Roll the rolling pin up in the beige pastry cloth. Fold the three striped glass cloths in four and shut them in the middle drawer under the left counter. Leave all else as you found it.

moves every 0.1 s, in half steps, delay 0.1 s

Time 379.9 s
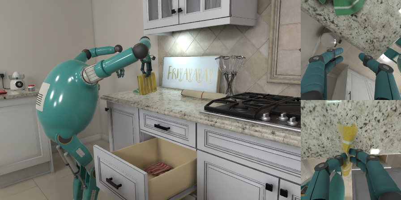C512 R488539685500600500562500422000t500485645i512501646m488502646e482499614 L428549790500600500469500405038t500528645i512473647m488473647e354500802

R493500479
R492500472503500501500
R489500467
R488500461501500502500
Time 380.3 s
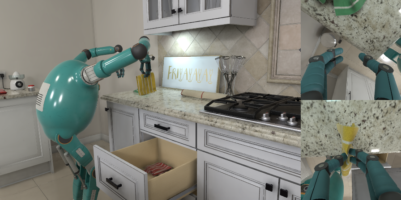C512 R486539680500600501562501422000t500485645i512501646m488502646e480500609 L428549790500600500469500405038t500528645i512473647m488473647e354500802

R486500453501500502500
R484500448502500504500
R481502442502500504500
R480502436504498503500
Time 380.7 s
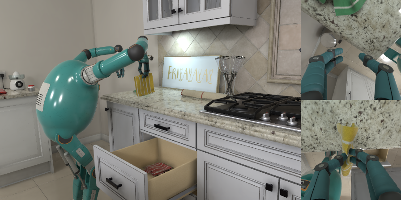C512 R483540670498600502562503422000t500485645i512501646m488502646e477501599 L428549790500600500469500405038t500528645i512473647m488473647e354500802

R478502433504498503500
R478504433502500504500
R477510431503500505500
R477516431505500504500
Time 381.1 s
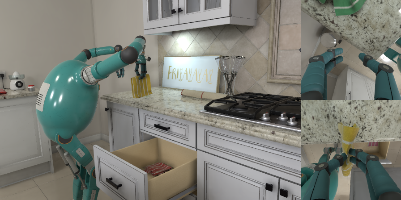C512 R478540657496600505563506423000t500485645i512501646m488502646e468504585 L428549790500600500469500405038t500528645i512473647m488473647e354500802

R476526429506500506500e435526433
R474536430506500506500e430532435
R477544435506500506500e429532443
R482550444505500504500e432528452
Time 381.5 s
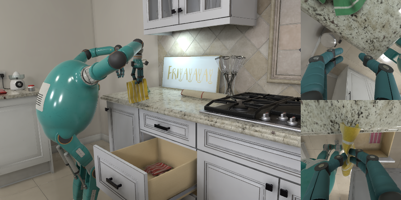C512 R473546642492599510563513423000t500485645i512501646m488502646e454510570 L428549790500600500469500405038t500528645i512473647m488473647e354500802

R487554457505500504500e440522464
R491556466503500505500e452518473
R495560473503500505500e460514480
R497566477505498504500e462510484
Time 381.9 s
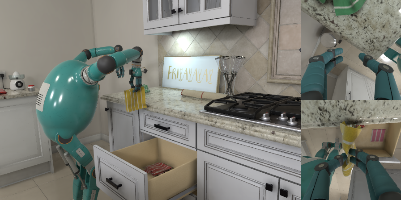C512 R469560632488598514562518424000t500485645i512501646m488502646e440515561 L428549790500600500469500405038t500528645i512473647m488473647e354500802

R499574480505498504500e467506486
R498576483504500503500e474504489
R497578486504500503500e483504493
R496578488505500504500e488500495
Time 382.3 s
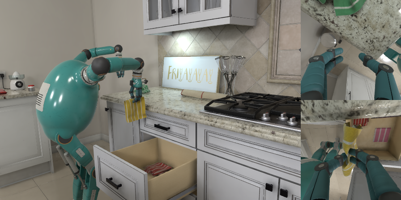C512 R469576628485597517562523425000t500485645i512501646m488502646e434516559 L428549790500600500469500405038t500528645i512473647m488473647e354500802

R496578493504500503500e500500500
R495576496503500501500e505500502
R494572497503500501500e511498503
R494574497503500501500
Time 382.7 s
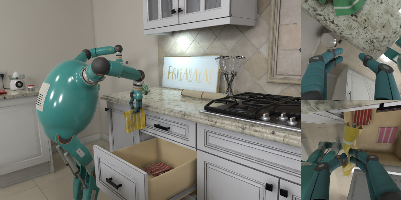C512 R468593626483597520561526425000t500485645i512501646m488502646e434516559 L428549790500600500469500405038t500528645i512473647m488473647e354500802

R491574500503500501500e533482514
R490574503503500501500e543480522
R491574505503500501500e553482528
R491576505504500503500e564486536
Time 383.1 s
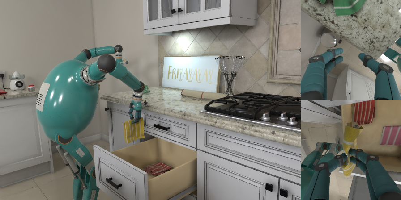C512 R466610627482596521561528425000t500485645i512501646m488502646e441513562 L428549790500600500469500405038t500528645i512473647m488473647e354500802

R492574506e572490541
R492574506503500501500e571502544
R491574509e571516548
R491574509503500501500e567528546
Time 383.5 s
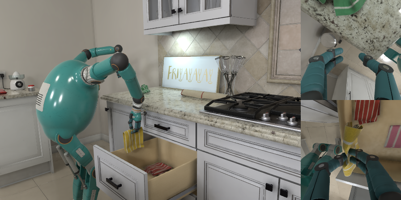C512 R465626627481596522560529426000t500485645i512501646m488502646e456512571 L428549790500600500469500405038t500528645i512473647m488473647e354500802

R491574509503500501500e561536542
R491574509e554546542
R491572509501500502500
R493566508
